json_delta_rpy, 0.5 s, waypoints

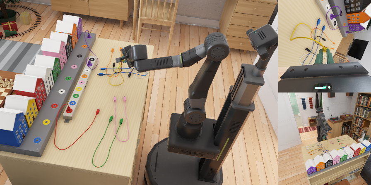R 497 -138 1016, 43 -57 -70, 54 -46 70, 12. Base. Camera 298 1066 1962, 6 -71 -70, -99 -15 7

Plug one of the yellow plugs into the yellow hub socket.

{"arm": {"position": {"x": 67.2, "y": 125.0, "z": -11.6}, "rotation": {"roll": 40.7, "pitch": -16.2, "yaw": -20.5}, "grip": 0.00}, "base": {"forward": -0.1, "left": 0.0, "turn_left": 0.0}}
